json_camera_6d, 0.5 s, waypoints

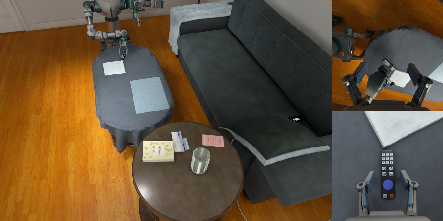R -468 -629 2506, -8 91 42, -98 -14 12, 64. L -304 -909 2386, -1 65 76, 57 63 -53, 96. Base. Camera 1521, 1 -66 -75
{"right": {"position": [-0.468, -0.629, 2.506], "rotation": [-0.162, 0.402, -0.901, -0.984, -0.138, 0.116], "gripper": 0.064}, "left": {"position": [-0.304, -0.909, 2.386], "rotation": [0.823, -0.425, 0.377, 0.568, 0.630, -0.530], "gripper": 0.096}, "base": [0.000, 0.000, 0.000]}

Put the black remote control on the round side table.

{"right": {"position": [-0.469, -0.615, 2.519], "rotation": [-0.162, 0.401, -0.902, -0.984, -0.136, 0.116], "gripper": 0.064}, "left": {"position": [-0.304, -0.909, 2.386], "rotation": [0.823, -0.424, 0.377, 0.568, 0.630, -0.530], "gripper": 0.096}, "base": [0.000, 0.000, 0.000]}
